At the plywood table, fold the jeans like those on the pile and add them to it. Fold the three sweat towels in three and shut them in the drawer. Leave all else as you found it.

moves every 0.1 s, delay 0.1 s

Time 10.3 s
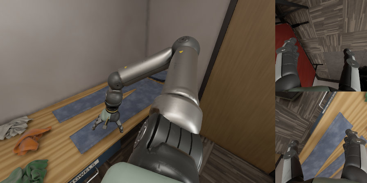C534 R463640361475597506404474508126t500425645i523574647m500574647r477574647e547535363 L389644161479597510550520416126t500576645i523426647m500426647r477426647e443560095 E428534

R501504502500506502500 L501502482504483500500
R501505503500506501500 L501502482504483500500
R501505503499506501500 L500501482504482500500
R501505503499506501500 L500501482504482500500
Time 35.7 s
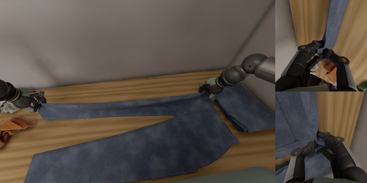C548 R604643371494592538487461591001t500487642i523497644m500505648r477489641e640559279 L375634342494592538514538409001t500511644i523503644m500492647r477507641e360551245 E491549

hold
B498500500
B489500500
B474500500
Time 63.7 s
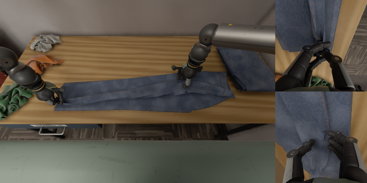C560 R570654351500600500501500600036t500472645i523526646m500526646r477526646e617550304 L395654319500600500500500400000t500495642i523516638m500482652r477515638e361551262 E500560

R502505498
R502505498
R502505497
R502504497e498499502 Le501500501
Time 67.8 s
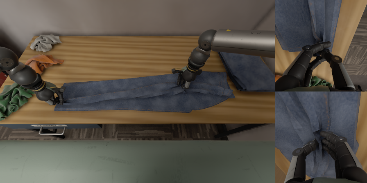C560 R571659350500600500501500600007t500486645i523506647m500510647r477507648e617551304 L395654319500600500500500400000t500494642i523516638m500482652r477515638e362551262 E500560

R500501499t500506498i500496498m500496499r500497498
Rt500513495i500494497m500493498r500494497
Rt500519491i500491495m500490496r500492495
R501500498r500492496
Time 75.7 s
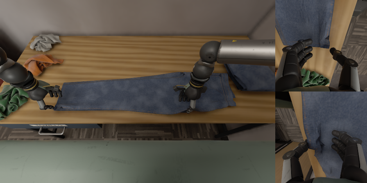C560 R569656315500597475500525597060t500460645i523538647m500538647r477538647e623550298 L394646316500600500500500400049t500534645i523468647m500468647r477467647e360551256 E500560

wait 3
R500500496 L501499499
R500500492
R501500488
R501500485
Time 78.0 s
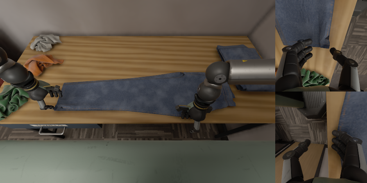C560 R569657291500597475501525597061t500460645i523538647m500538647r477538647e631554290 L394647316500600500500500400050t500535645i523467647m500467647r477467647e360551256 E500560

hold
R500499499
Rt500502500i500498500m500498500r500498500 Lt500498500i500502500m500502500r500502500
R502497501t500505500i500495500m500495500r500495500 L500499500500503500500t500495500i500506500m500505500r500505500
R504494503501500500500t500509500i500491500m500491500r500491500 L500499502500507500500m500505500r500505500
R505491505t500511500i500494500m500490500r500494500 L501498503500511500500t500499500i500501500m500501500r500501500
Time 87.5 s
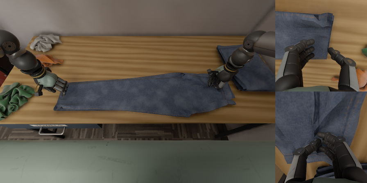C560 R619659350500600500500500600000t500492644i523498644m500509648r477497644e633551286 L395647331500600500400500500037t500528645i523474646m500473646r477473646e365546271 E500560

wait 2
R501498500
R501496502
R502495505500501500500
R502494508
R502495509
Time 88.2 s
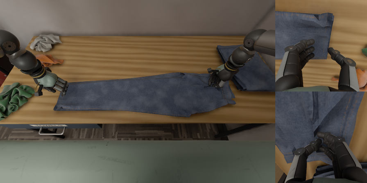C560 R619658351500600500500500600000t500493644i523498643m500510648r477496644e633550287 L395647331500600500400500500037t500528645i523474646m500473646r477473646e365546271 E500560

R501497509
R501499509
R501499508m500485494r500499500
R500499505
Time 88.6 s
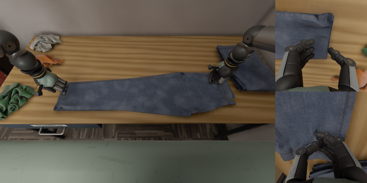C560 R620657356500600500501500600000t500498642i523497643m500509648r477494642e630550290 L395647331500600500400500500037t500528645i523474646m500473646r477473646e365546271 E500560

R500499503m500485494
Rm500486494r500502500
Rt500508496r500503500
Rt500509495
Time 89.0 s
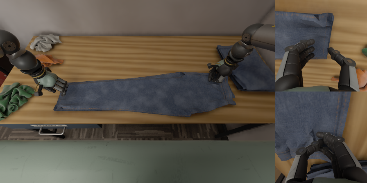C560 R620657358500600500501500600000t500498642i523497643m500509649r477493643e629551292 L395647331500600500400500500037t500528645i523474646m500473646r477473646e365546271 E500560

Ri500499500r500501500
hold
R499498497t500499499i500509502m500495496r500509502
R497497494t500480503i500520504m500511499r500521504
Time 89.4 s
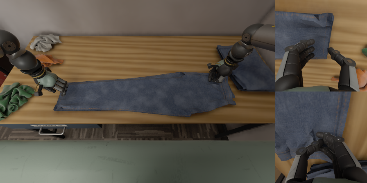C560 R620657358500600500501500600000t500498642i523496643m500509649r477496643e629551292 L395647331500600500400500500037t500528645i523474646m500473646r477473646e365546271 E500560

R496497493500500501500t500472504i500534504m500518499r500534504
R497497494t500469503i500527502m500523499r500527502
R497497494i500521500m500518499r500521500
R496498494500499500500r500511500
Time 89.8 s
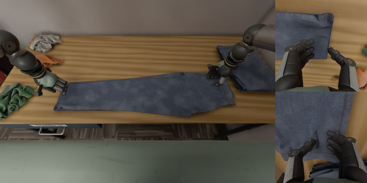C560 R618656355500600500501500600037t500473645i523527647m500527647r477526647e631550290 L395647331500600500400500500037t500528645i523474646m500473646r477473646e365546271 E500560

R496499494m500505500
R496499493
R496499493
R496500493
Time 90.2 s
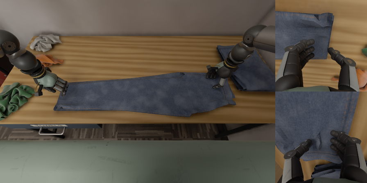C560 R617655353500600500500500600052t500464645i523534647m500534647r477534647e632550288 L395647331500600500400500500037t500528645i523474646m500473646r477473646e365546271 E500560

R496501494
R496502494
R496503494
R497503494
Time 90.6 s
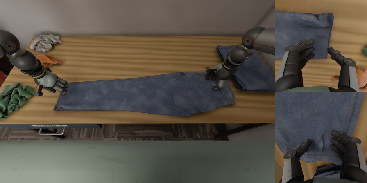C560 R615656350500600500500500600053t500464645i523534647m500534647r477534647e633550287 L395647331500600500400500500037t500528645i523474646m500473646r477473646e365546271 E500560

R497502495
R496502495
R496503495
R497503495
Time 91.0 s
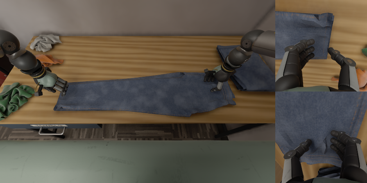C560 R613658349500600500500500600053t500464645i523534647m500534647r477534647e634551286 L395647331500600500400500500037t500528645i523474646m500473646r477473646e365546271 E500560

R498501496
hold
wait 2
R500500499
R500501499
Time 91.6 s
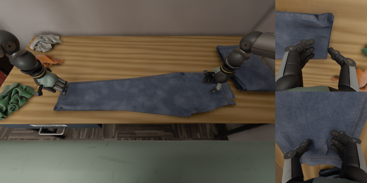C560 R613658348500600500500500600053t500464645i523534647m500534647r477534647e634551285 L395647331500600500400500500037t500528645i523474646m500473646r477473646e365546271 E500560

R500502499
hold
hold
R500501499
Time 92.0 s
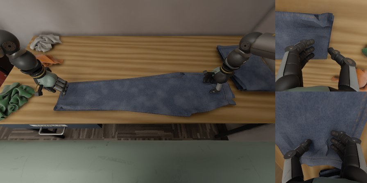C560 R613659348500600500500500600053t500464645i523534646m500534647r477534647e634552286 L395647331500600500400500500037t500528645i523474647m500473646r477473646e365546271 E500560

hold
R500501499
R500502499
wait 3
Rt500504500i500497500m500497500r500497500
Rt500505500i500495500m500495500r500495500
hold
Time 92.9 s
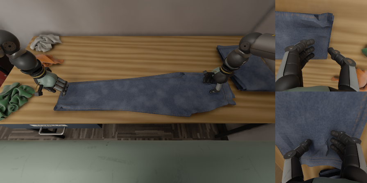C560 R613659348500600500500500600052t500464645i523534646m500534647r477534647e634552286 L395647331500600500400500500037t500528645i523474646m500473646r477473646e365546271 E500560

R500502498t500505500i500495500m500495500r500495500
Rt500505500i500495500m500495500r500495500
Rt500505500i500495500m500495500r500495500
Rt500506500i500495500m500495500r500495500
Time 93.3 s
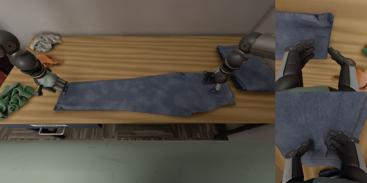C560 R613659348500600500500500600044t500468645i523530646m500530647r477530647e634552286 L395647331500600500400500500037t500528645i523474646m500473646r477473646e365546271 E500560

Rt500506500i500495500m500495500r500495500
Rt500506500i500495500m500495500r500495500
R501503498t500506499i500495500m500495500r500495500
Rt500506499i500495500m500495500r500495500
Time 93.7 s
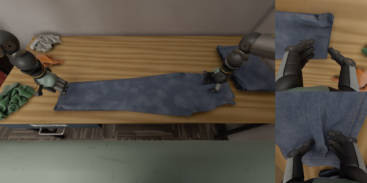C560 R613659348500600500500500600035t500472646i523525647m500525647r477526647e634552286 L395647331500600500400500500037t500528645i523474646m500473646r477473646e365546271 E500560

R501502498t500507499i500495500m500495500r500495500
Ri500495500m500495500r500495500
Rt500506500i500494500m500494500r500495500
Rt500505500i500494500m500494500r500495500
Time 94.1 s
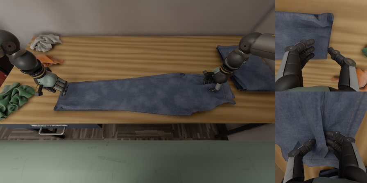C560 R613659348500600500500500600027t500476645i523522647m500521647r477522647e634552286 L395647331500600500400500500037t500528645i523474646m500473646r477473646e365546271 E500560

Rt500505500i500494500m500494500r500495500
Rt500506500i500493500m500494500r500494500
Rt500507499i500493499m500493499
Rt500507499i500493499m500493499r500494499
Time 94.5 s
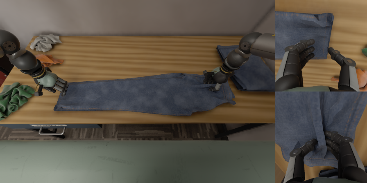C560 R613659348500600500500500600020t500480646i523516647m500517648r477518647e634552286 L395647331500600500400500500037t500528645i523474647m500473646r477473646e365546271 E500560

Rt500502499i500493499m500493499r500494499
Rm500493499r500494499
Ri500494499m500493499r500495500
Ri500494499m500494499r500495500
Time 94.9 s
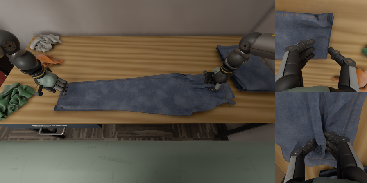C560 R613659348500600500500500600012t500481645i523511647m500512647r477513647e634552286 L395647331500600500400500500037t500528645i523474646m500473646r477473646e365546271 E500560

Rm500494500r500495500
Ri500495500m500494500r500494500
Ri500495500m500493500r500494500
Ri500494500m500492499r500493500
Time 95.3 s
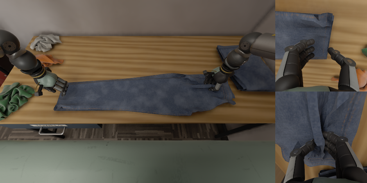C560 R613659348500600500500500600010t500480645i523507647m500508648r477509647e634552286 L395647331500600500400500500037t500528645i523474646m500473646r477473646e365546271 E500560

R501502497t500502499i500494499m500497498r500493499
R501500498t500506498i500496498m500494497r500495498
R501497499t500518493i500491495m500488494r500491495
R501494502t500528487i500487493m500483493r500486493
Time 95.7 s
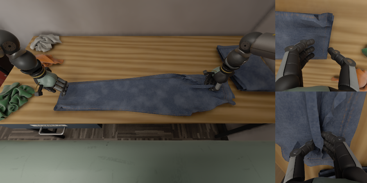C560 R613659348500600500500500600007t500480645i523503647m500505647r477504647e634552286 L395647331500600500400500500037t500528645i523474646m500473646r477473646e365546271 E500560

R501494505t500529485i500486493m500483492r500486493
R500496508t500526486m500482491
R501497509i500488494m500480490
R501498510
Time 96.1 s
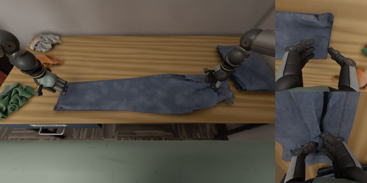C560 R613657350499600500500500600000t500489643i523498645m500506648r477494643e633551287 L395647331500600500400500500037t500528645i523474646m500473646r477473646e365546271 E500560

R501499509
R501499507
R502499506
R501500504
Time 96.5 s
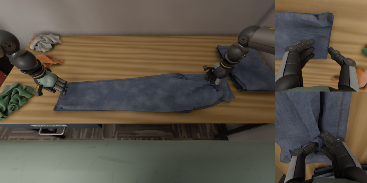C560 R613657354500600500500500600000t500489643i523497645m500506648r477493642e630551290 L395647331500600500400500500037t500528645i523474646m500473646r477473646e365546271 E500560

R501500502
hold
R500499500
hold
hold
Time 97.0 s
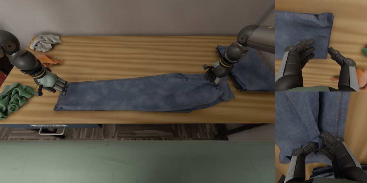C560 R613657356500600500500500600000t500489643i523497645m500506648r477493642e630551291 L395647331500600500400500500037t500528645i523474646m500473646r477473646e365546271 E500560

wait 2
R501500500t500516491i500496497m500486493r500502500
Rt500497499i500517502m500507498r500520504
R500501501500500499500t500477502i500532503m500527499r500533505
Rt500471503i500537502m500525499r500536504
R500501500t500470502i500528500m500523499r500526501
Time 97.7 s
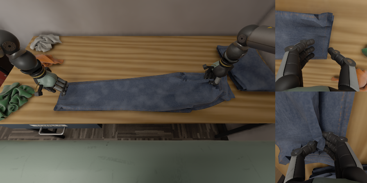C560 R613657356500600500500500600011t500485643i523511646m500513647r477508645e629552292 L395647331500600500400500500037t500528645i523474646m500473646r477473646e365546271 E500560

Rt500484501i500515499m500514499r500518500
R500500500t500494500r500509500
R500500501i500502500m500504500
Rt500501500
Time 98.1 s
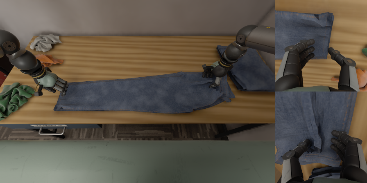C560 R614658357500600500500500600059t500459645i523537647m500536647r477536647e629552292 L395647331500600500400500500037t500528645i523474646m500473646r477473646e365546271 E500560

R500500500
R500500500
R500500501
R500499501501501500500
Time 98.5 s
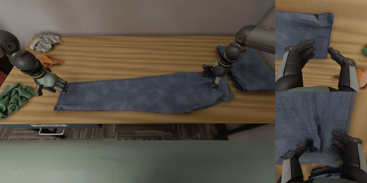C560 R614658357500600500500500600060t500460645i523538647m500538647r477537647e628552293 L395647331500600500400500500037t500528645i523474646m500473646r477473646e365546271 E500560

R500499501
R500499500500500500500
R500500500
R500500501
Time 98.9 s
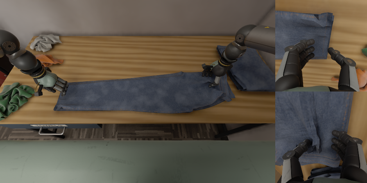C560 R613658358500600500501500600060t500460645i523538647m500538647r477537647e628552293 L395647331500600500400500500037t500528645i523474646m500473646r477473646e365546271 E500560

hold
hold
hold
R501490499 Lt500504500i500496500m500496500r500496500
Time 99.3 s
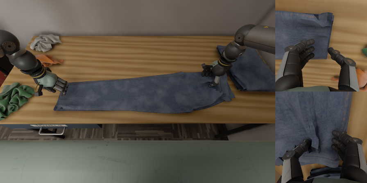C560 R613658359500600500501500600060t500460645i523538647m500538647r477537647e627552294 L395647331500600500400500500037t500528645i523474646m500473646r477473646e365546271 E500560

R502480499 Lt500507500i500493500m500493500r500493500
R504473498500498501500 L499499499500502500500t500509500i500491500m500491500r500492500
R507471496500495501500 L499499499500505500500m500494500r500494500
R507479497500489500500e502487497 L499499499500510500500
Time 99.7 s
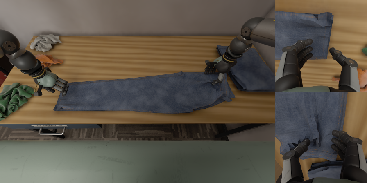C560 R615649358500600500498500600060t500460645i523538647m500538647r477537647e629549292 L395647331500600500400500502050t500534645i523467647m500467646r477467646e365546271 E500560

R504490498500485500500 L499499499500515500500
R502495499500483500500 L499499499500517500500
R504496498500482500500 L499499500500518500500
R504495498500483500500 L500499499500518500500
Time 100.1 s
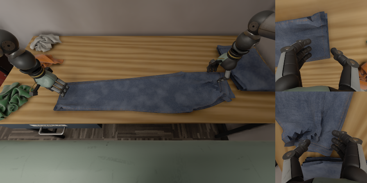C560 R617645358500600500475500597060t500460645i523538647m500538647r477537647e630545290 L395646331500600499403500525054t500537645i523464646m500465646r477465646e365546271 E500560

R504495498500483500500 L500499499500517500500
R504496498500483500500 L499499499501517500500
R504496498500483500500 L499499499501517500500
R504495497500483500500 L499499499500517500500
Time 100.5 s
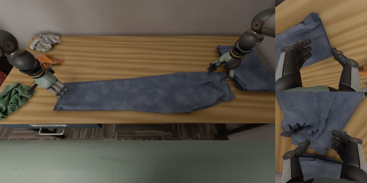C560 R619643357500600500451500587060t500460645i523538647m500538647r477537647e631544289 L394646331500600500413500550055t500537645i523464646m500465646r477465646e365546270 E500560

R505495497500483500500 L499499499500517500500
R506495497500482500500e499493500 L499499499500518500500
R505495498500483500500 L499500499500517500500
R505495498500483500500 L499500499500517500500
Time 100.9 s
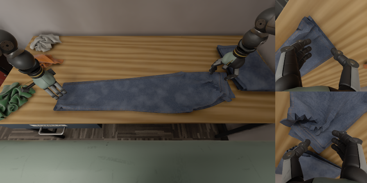C560 R621641357500600500429500570060t500460645i523538647m500538647r477537647e631542288 L394646331500600500430500571055t500537645i523464646m500465646r477465646e365546270 E500560

R505496497500482500500 L499499499500518500500
R505496497501482500500 L499499499500518500500e502495504
R505496497501483500500 L499499499500517500500
R505496498500483500500 L499499499501517501500
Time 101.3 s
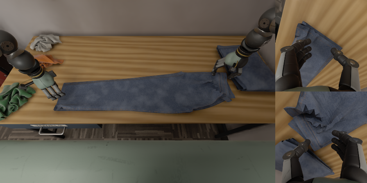C560 R623640356500600501413500549060t500460645i523538647m500538647r477537647e632540287 L393647331500600499451501587055t500537645i523464646m500465646r477465646e365546270 E500560

R505496498500483500500 L499500499500517501500
R505496498500483500500 L499499499500517500500
R505497497500483500500 L499499499500517500500
R504496497500483500500 L499499499500517500500
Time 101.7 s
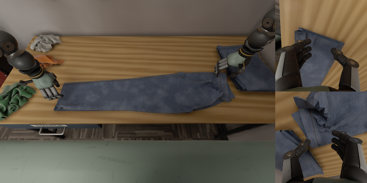C560 R625639355500600500403500524060t500460645i523538647m500538647r477537647e632539286 L393647331500600500476500597055t500537645i523464646m500465646r477465646e365545270 E500560

R504496497500482500500e501504499 L499500499500518500500
R505497497500482500500e501504499 L498500499500518500500
R505497497500483500500 L498499499500517500500
R504496498500483500500 L499499499500517500500
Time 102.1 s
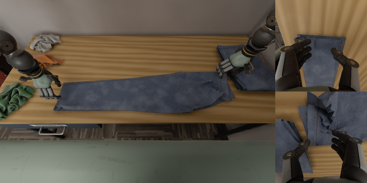C560 R627637355500600500400500497060t500460645i523538647m500538647r477537647e633539285 L392647331500600500503500600055t500537645i523464646m500465646r477465646e365545270 E500560

R504497497500483500500 L499500499500517500500e501496502
R504498497500483500500 L499500499500517500500
R505498497500483500500 L499499500500517500500
R505497497501483500500 L499499499500517500500
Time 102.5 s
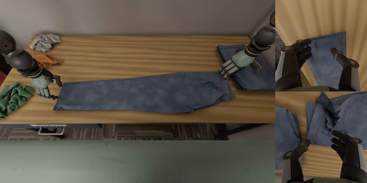C560 R629636354500600500404500471060t500460645i523538647m500538647r477537647e633538284 L392646331500600500530501596055t500537645i523464646m500465646r477465646e365544270 E500560

R504497497501483500500 L498500499500517500500
R503498497500483500500 L498500499500518500500
R503498497500482500500 L499500500500518500500
R504498498500482500500 L499500500500517500500
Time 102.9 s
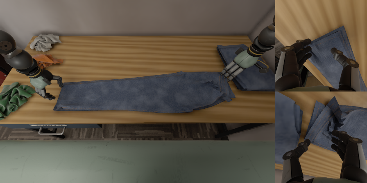C560 R631635353500600500415500447060t500460645i523538647m500538647r477537647e634537283 L391646331500600499554501584055t500537645i523464646m500465646r477465646e365544270 E500560

R504498497500483500500 L499500499500517500500
R504498497500483500500 L498499499501517500500
R504498497500483500500 L498499499501517500500
R504498497500483500500e501504500 L498500499500517500500
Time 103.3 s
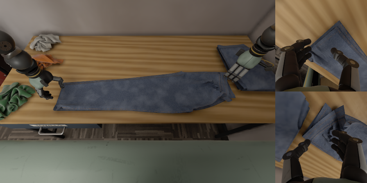C560 R633635352500600500433500426060t500460645i523538647m500538647r477537647e634536282 L391647331500600500574500567055t500537645i523464646m500465646r477465646e365544270 E500560

R503498497501483500500e503507498 L499500500500517500500
R504499497500483500500 L499500500500517500500e500502501
R504498497500483500500 L499500499500517500500
R503498497500482500500 L498500499500518500500
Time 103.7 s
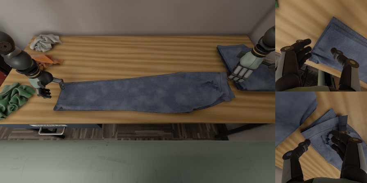C560 R635634351500600500455500411060t500460645i523538647m500538647r477537647e635538281 L390647332500600500589500545055t500537645i523464646m500465646r477465646e364544270 E500560

R503498497500483500500 L498499499500518500500
R504498497501483500500 L498499499500517500500
R504498497501483500500 L499500499500516500500
R504499497500485500500 L499500499500515500500
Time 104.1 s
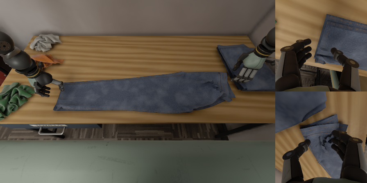C560 R636634351500600500480500402060t500460645i523538647m500538647r477537647e636537280 L389647332500600500598500519055t500537645i523464646m500465646r477465646e365544270 E500560

R503499498500487500500 L499500499500513500500
R501498498500490500500 L499499500500510500500
R501498498500494500500e500504502 L499499500500507500500
R501499498500497500500
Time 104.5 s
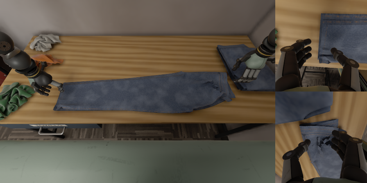C560 R637633350500600500498500400060t500460645i523538647m500538647r477537647e636537280 L389647332500600500600500501055t500537645i523464646m500465646r477465646e365544270 E500560

hold
hold
hold
L501502499500500499500
L503505499500500497500
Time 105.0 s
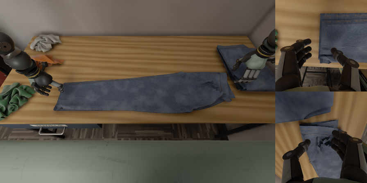C560 R638634350500600500500500400060t500460645i523538647m500538647r477537647e637538279 L389648332500600500600500500055t500537645i523464646m500465646r477465646e365544270 E500560

L504509499501500495500e500509500
L505512499501500494500e499512498
L505513498500500495500e499507501
L505512499500500496500
